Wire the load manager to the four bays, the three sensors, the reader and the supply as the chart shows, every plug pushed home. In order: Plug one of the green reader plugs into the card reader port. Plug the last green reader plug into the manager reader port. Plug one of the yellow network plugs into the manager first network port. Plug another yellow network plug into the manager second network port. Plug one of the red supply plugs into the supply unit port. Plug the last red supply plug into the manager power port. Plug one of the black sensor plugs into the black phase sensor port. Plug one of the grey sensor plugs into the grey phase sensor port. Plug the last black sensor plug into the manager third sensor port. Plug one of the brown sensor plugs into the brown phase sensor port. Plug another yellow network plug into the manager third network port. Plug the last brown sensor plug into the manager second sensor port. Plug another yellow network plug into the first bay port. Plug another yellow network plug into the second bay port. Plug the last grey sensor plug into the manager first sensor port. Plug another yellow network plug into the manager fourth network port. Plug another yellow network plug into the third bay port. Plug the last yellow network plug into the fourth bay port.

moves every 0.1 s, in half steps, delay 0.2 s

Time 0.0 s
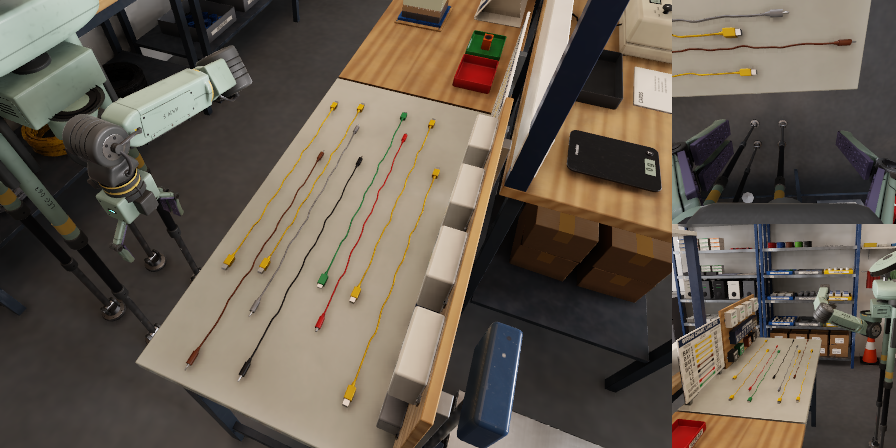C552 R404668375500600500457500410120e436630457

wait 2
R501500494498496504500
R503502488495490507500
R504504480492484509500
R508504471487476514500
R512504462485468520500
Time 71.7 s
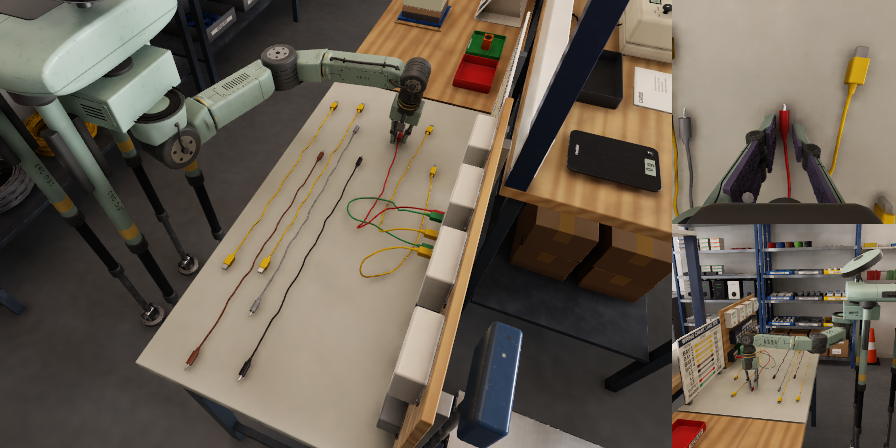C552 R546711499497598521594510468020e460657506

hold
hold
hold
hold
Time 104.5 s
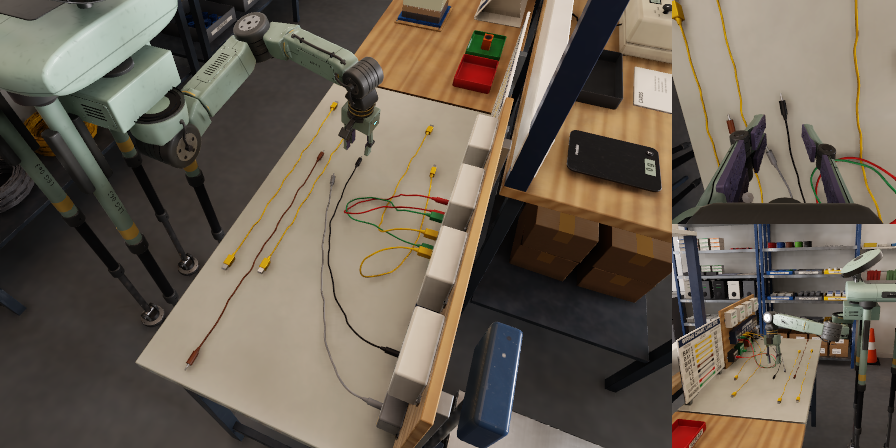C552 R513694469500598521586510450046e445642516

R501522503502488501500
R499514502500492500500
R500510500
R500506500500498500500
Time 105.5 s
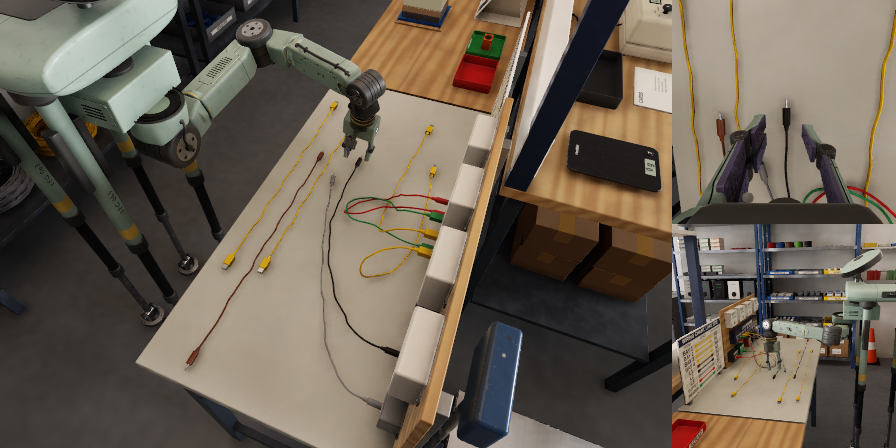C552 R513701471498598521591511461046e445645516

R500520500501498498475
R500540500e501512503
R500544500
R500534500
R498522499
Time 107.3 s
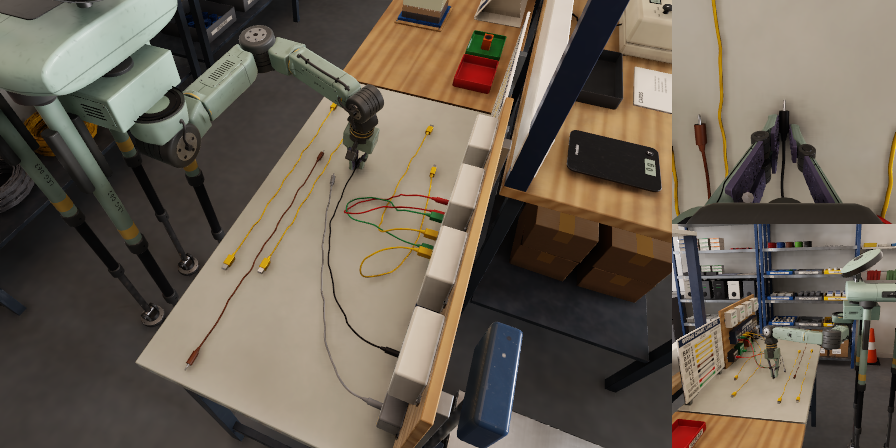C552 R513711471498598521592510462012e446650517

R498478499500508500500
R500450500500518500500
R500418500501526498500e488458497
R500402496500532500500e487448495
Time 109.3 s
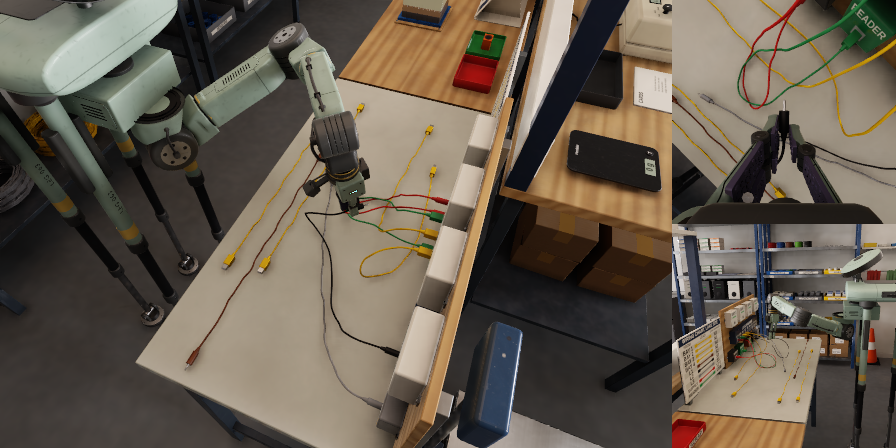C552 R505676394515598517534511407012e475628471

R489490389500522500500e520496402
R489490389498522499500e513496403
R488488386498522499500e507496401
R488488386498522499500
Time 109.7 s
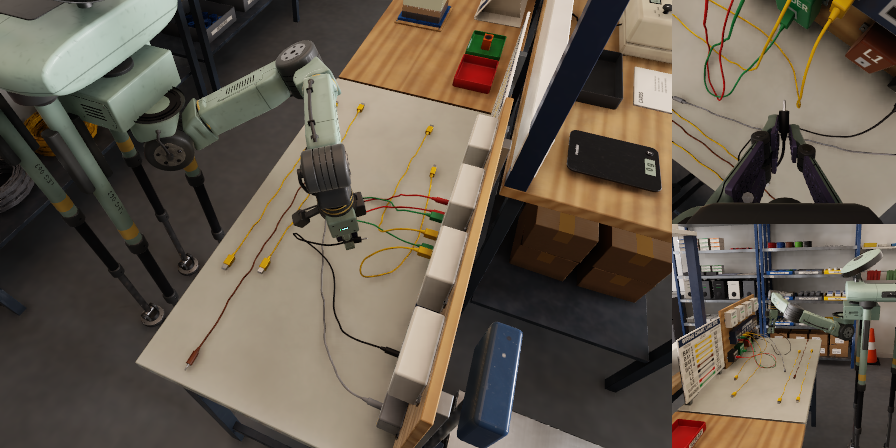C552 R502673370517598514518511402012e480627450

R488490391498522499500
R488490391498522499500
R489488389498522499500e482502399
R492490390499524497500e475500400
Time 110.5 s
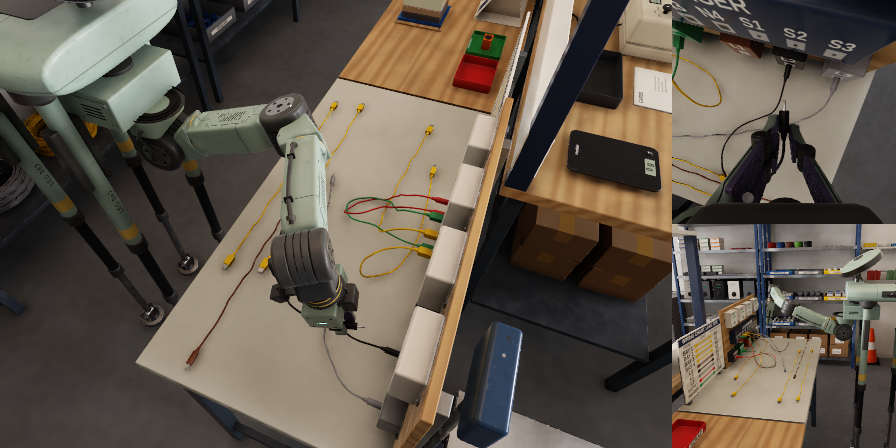C552 R500670323520598508482511402012e473630405

R539514475497522497500
R531512487498516499500
R520508493500510500500
R513504495500506500500
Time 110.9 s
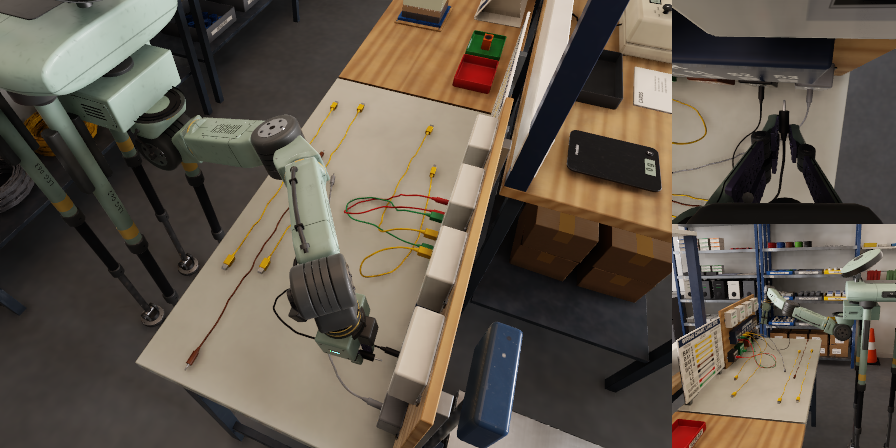C552 R507672316521598503465511407012e472633399

R508502497
R507502499498502499500
hold
hold
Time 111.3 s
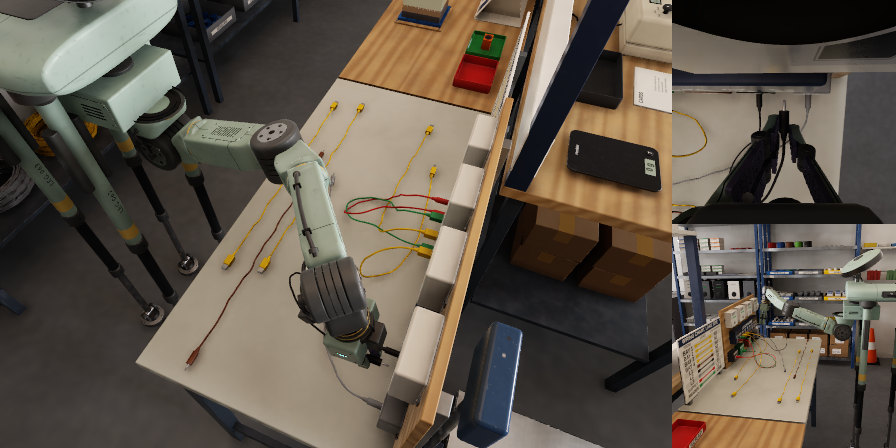C552 R509673315522598502462510408012e471634398

hold
hold
hold
hold
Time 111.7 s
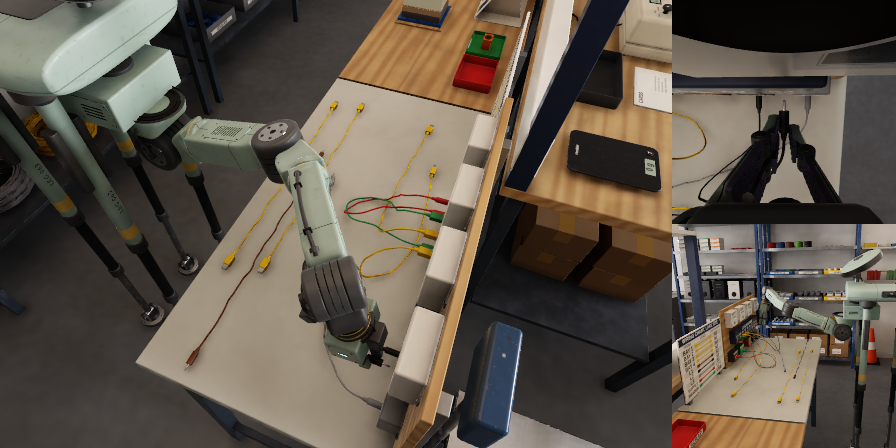C552 R510673315522598502462510408012e472634398

hold
hold
hold
hold
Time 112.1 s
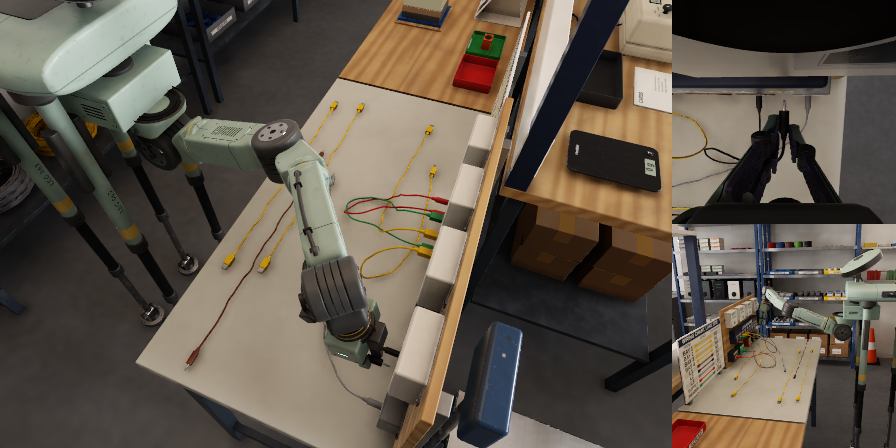C552 R510673315522598502462510408012e472634398

hold
R505500498
R512502497502500501500
R513502495
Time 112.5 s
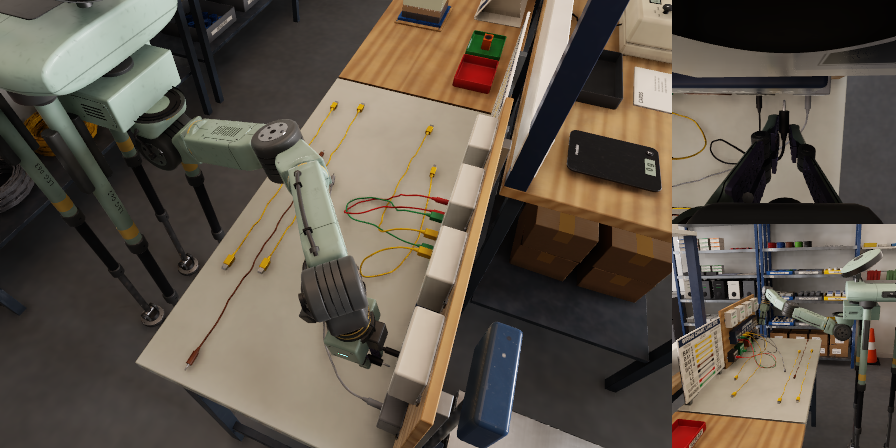C552 R510673315522598502462510408012e471634398

R511500494
R511500494499502497500
R513500495
R515500495499500497500
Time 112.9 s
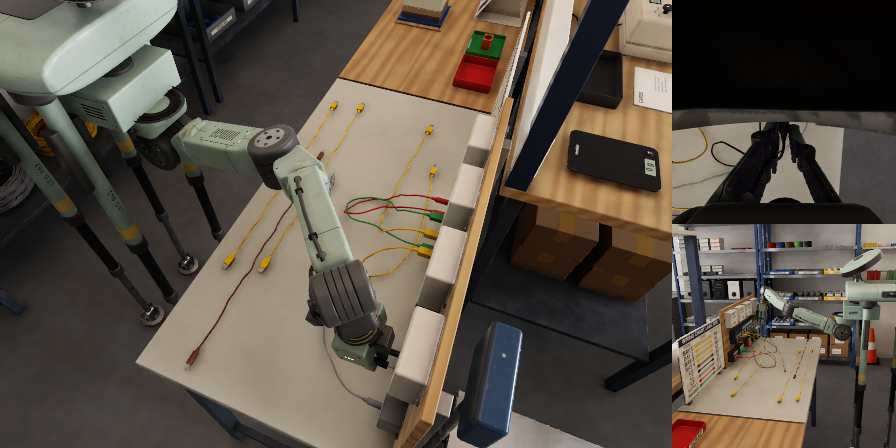C552 R512673314521598503462511408012e470635395

R516500494499500497500
R516502494497500497500
R518502494
R512502497
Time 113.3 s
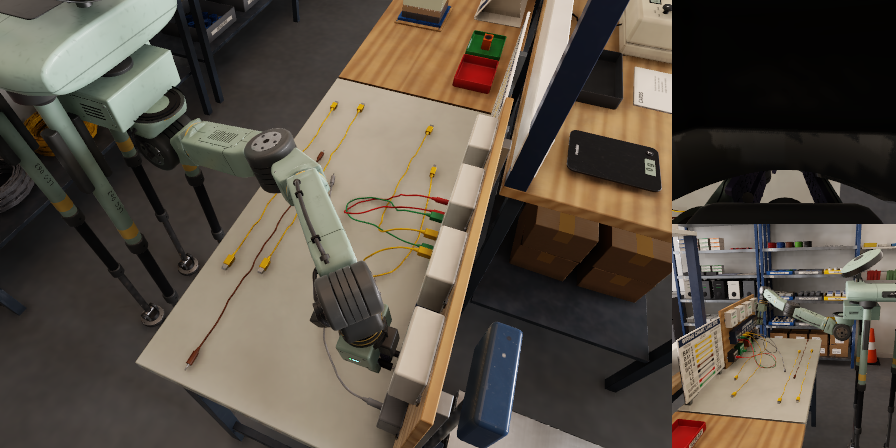C552 R514673313521598503462511408012e469635393

R500500500500500500500
R499500502
hold
R499500502
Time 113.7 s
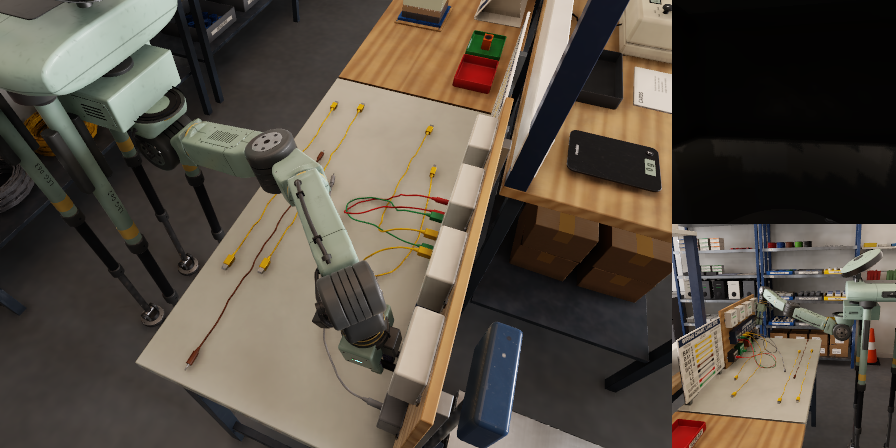C552 R515673313522598502462510408012e469635393

hold
hold
R499500502502500501512
hold
hold
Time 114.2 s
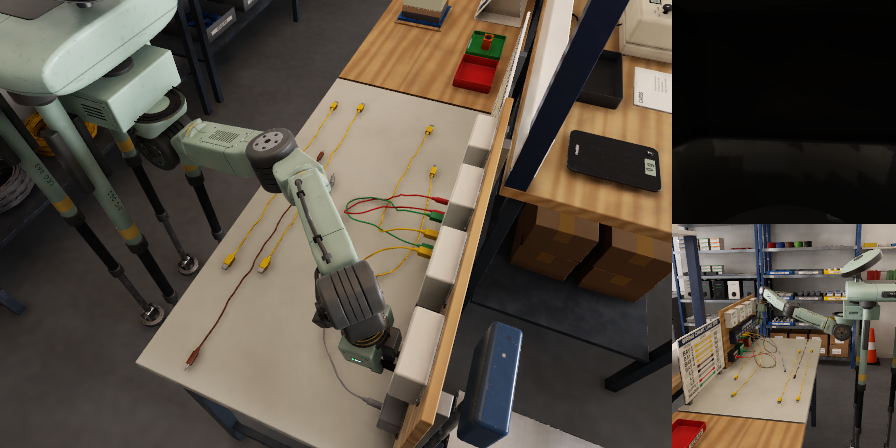C552 R515673313522598502461510408012e469635393

R500500500
hold
hold
R492494503500504500500
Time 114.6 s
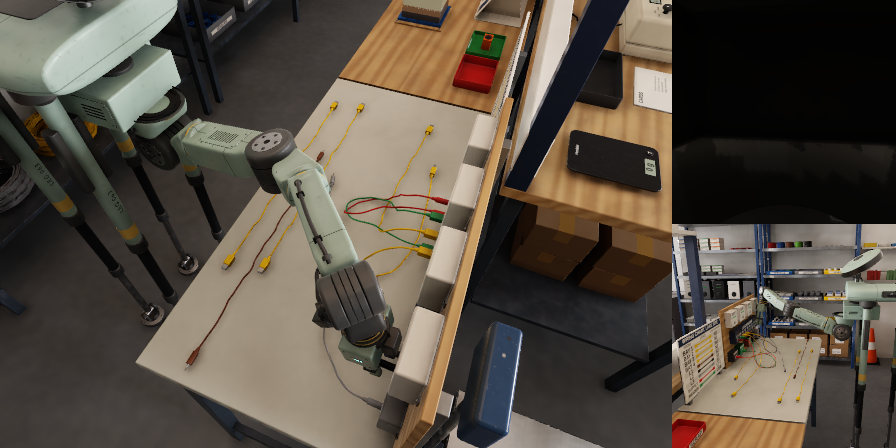C552 R515673313522598502462511408024e469635393

R479480508500512500500
R466470514500520500500e512474538
R452466516500526500500
R443474517500528500500
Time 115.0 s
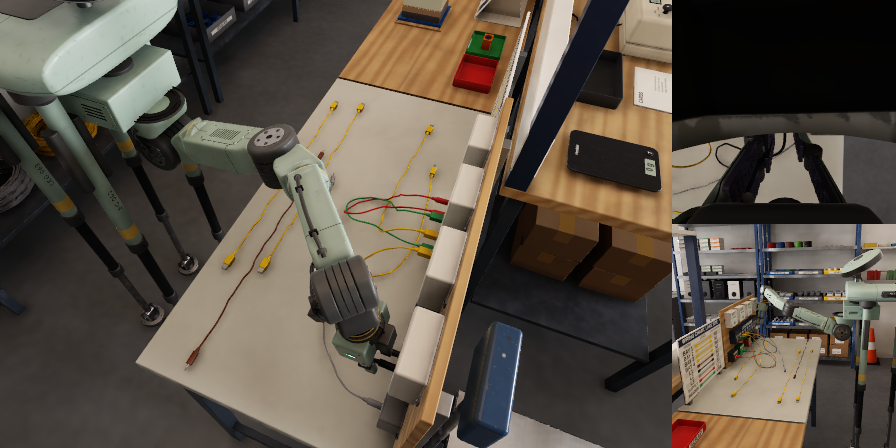C552 R511670314522598500454511412024e471633398

R436484516499530502500
R432498517501530503522
R428510515501530503500e514494539
R425518514501532503500
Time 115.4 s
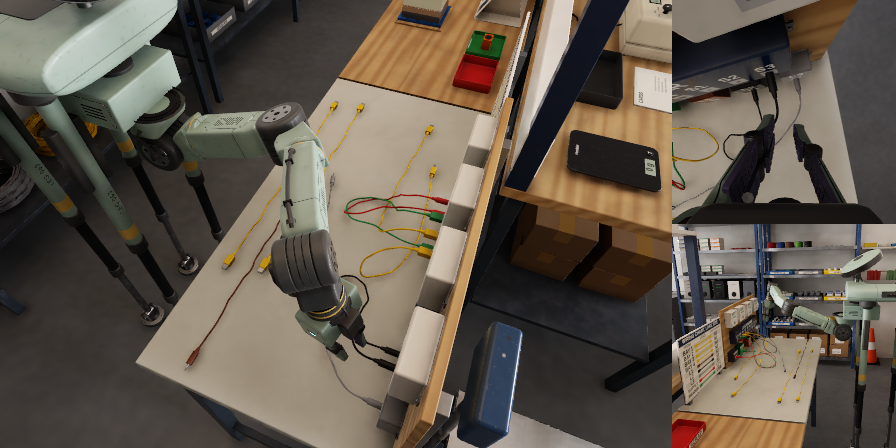C552 R498666318522597496437511423025e474630408

R424522515500532500500
R422524515500532500500
R419524516501532503500e510508522
R420524514501532503500e508506517
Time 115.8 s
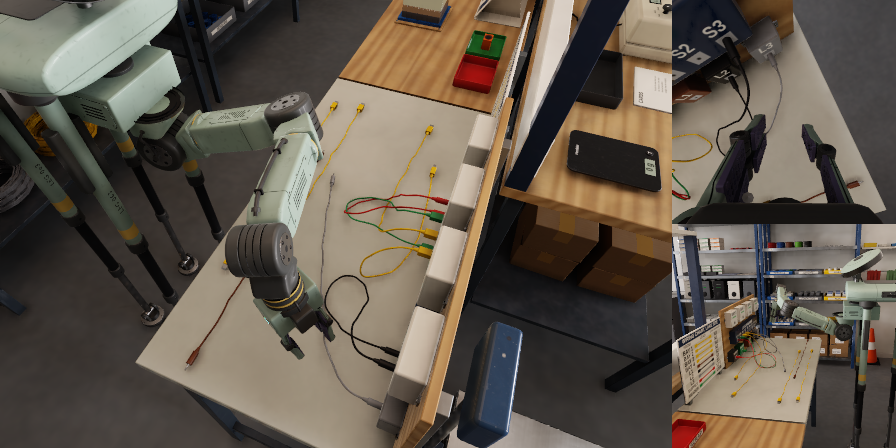C552 R481670321521597490421511440046e477630415

R419524516501532503500e507506514
R420524514501532503500
R420524514501534503500
R417526517502534501500
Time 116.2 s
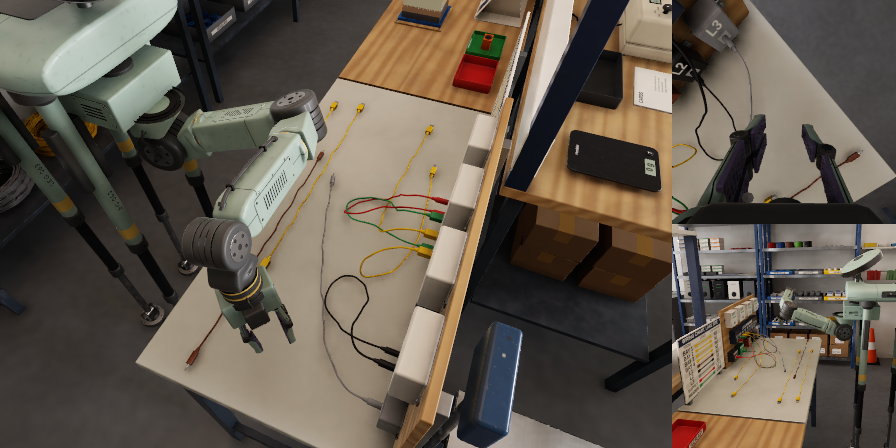C552 R464676325518598486409511461046e479631418

R417526517502534501500e503510497
R415524516499534502500e501508494
R413524515499534502500e500510489
R415528516501536503500e501516483
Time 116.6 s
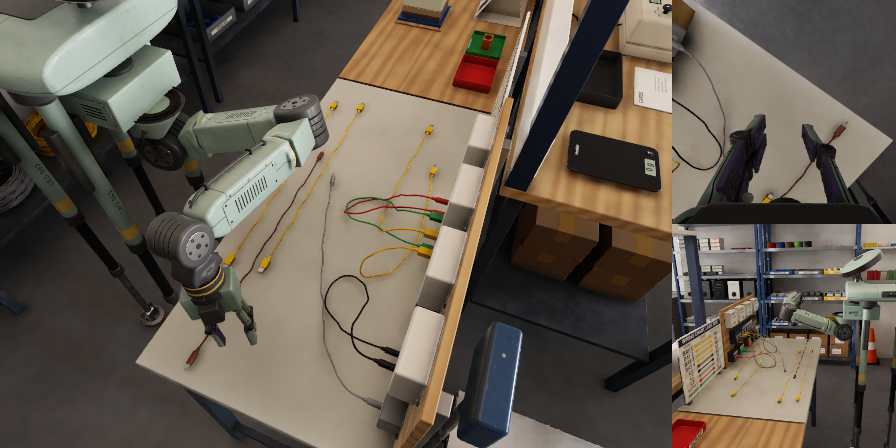C552 R446681328514598483402511485046e480634418

R419530516502536501500e500516480
R431534514502536501500e501518483
R445542511501536503500
R462548508499534502500
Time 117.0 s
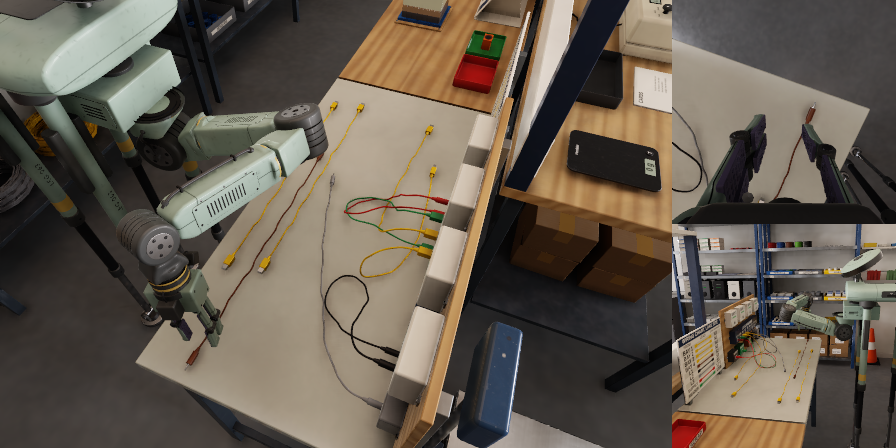C552 R429687331509598480401511511046e480637414

R477546503500528500500
R488536503500522500500
R493528501500516500500
R498518499499510502500
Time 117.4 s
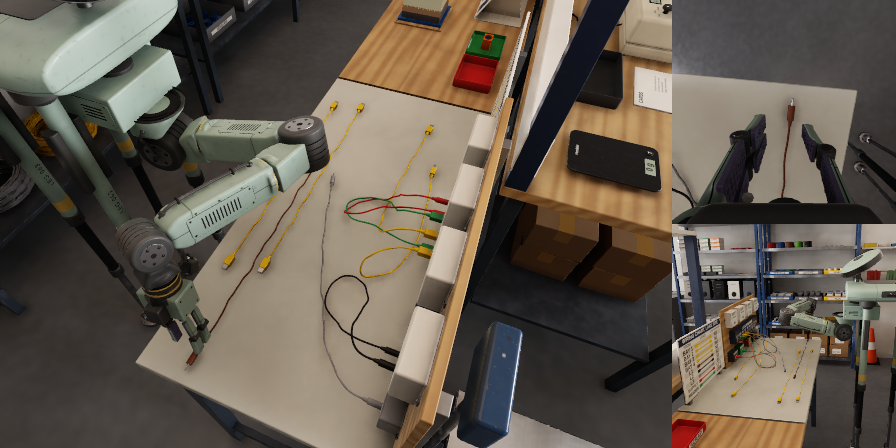C552 R423697333504598479406511533046e481644412

R500512500502506501500
R502508501502504501500
R500506500
R500504500500502500500
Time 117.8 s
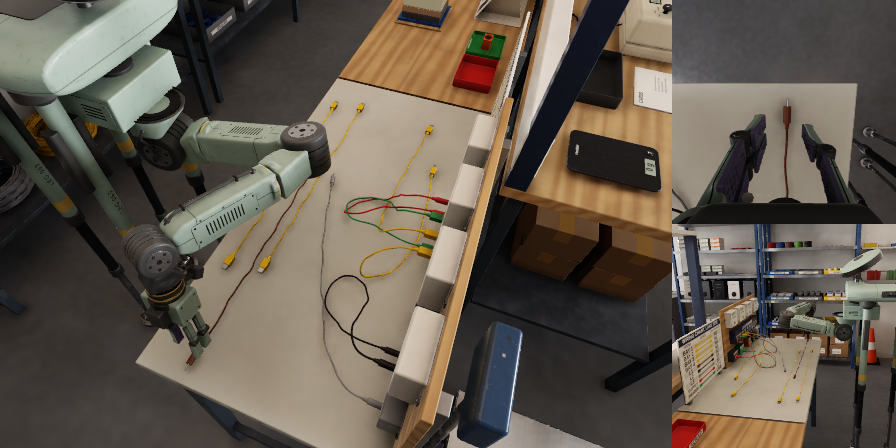C552 R423700333502598479408510538046e482646412

hold
hold
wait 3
R500520500498500499475
R498540499e504514502
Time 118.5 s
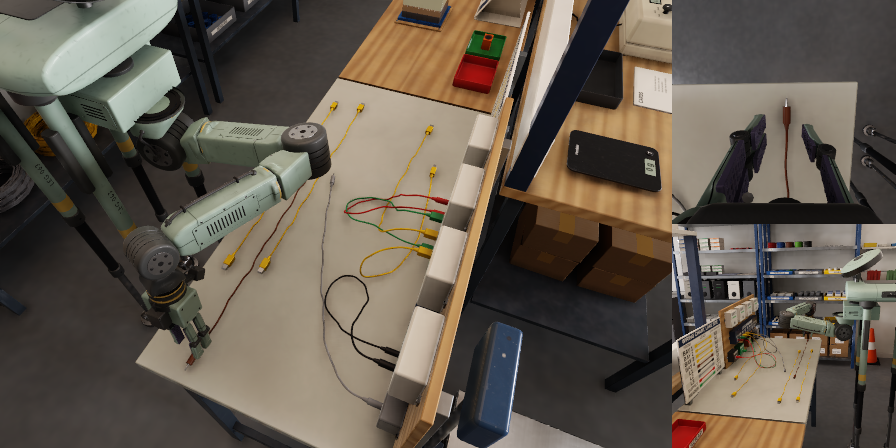C552 R423700333502598479408510539046e482647412

R498544499e503516499
R500536500e503516499
R500524500e504512502
R500516500
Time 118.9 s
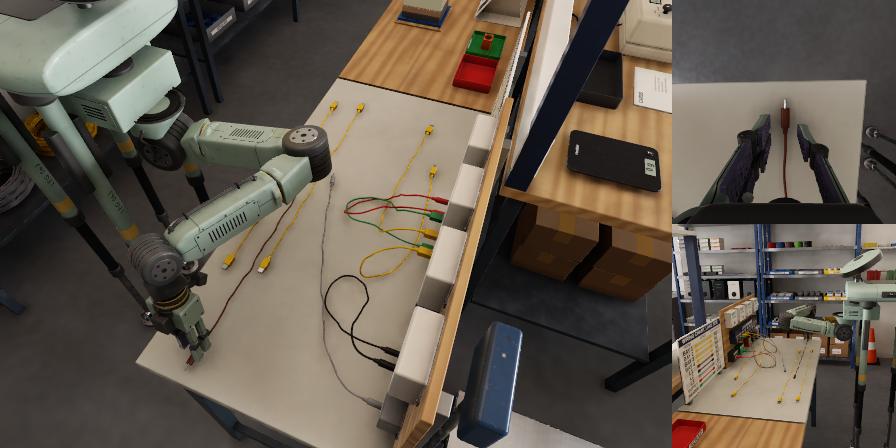C552 R423708332502598479409511539026e482650412

R500510500
R500508500
hold
R500504500500500500479
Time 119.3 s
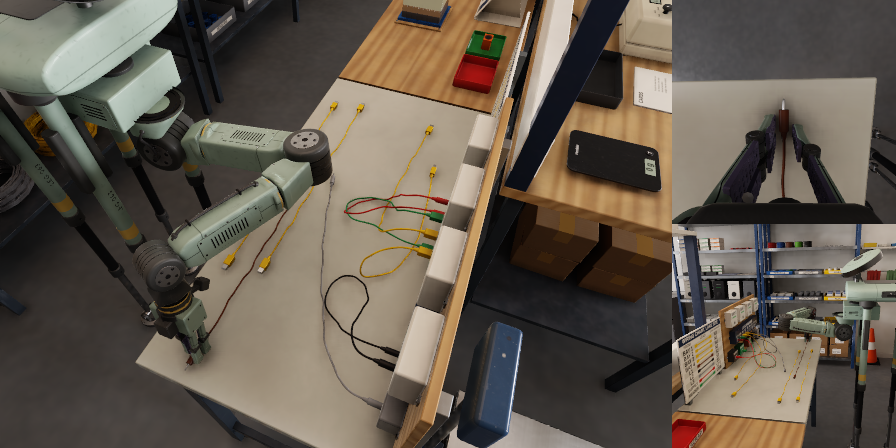C552 R423711333502598478408511539021e483651412

hold
hold
hold
hold
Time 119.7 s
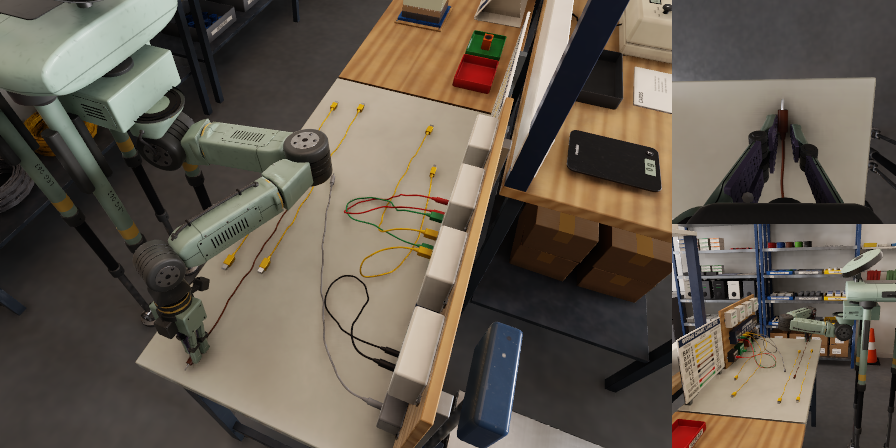C552 R422711333502598478408511539012e483651412

hold
hold
hold
R500482500500492500500
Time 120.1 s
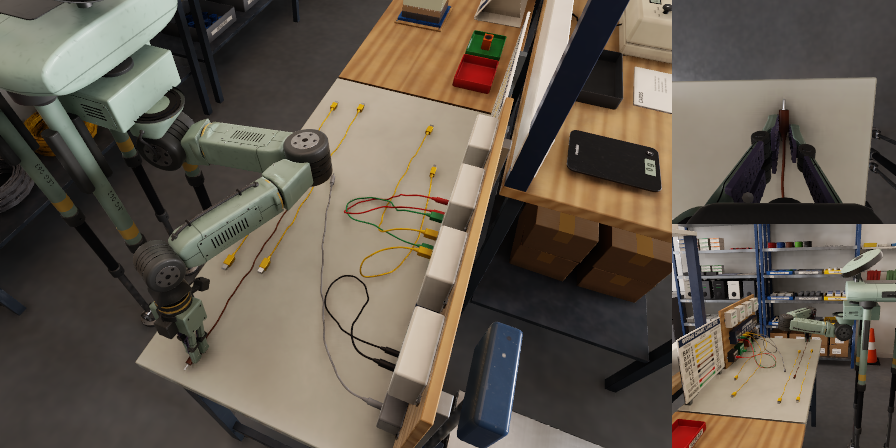C552 R423711333502598478408511539012e483651412

R502460501500482500500
R508440501500474500500
R517430505500468500500e493452510
R537436511500464500500
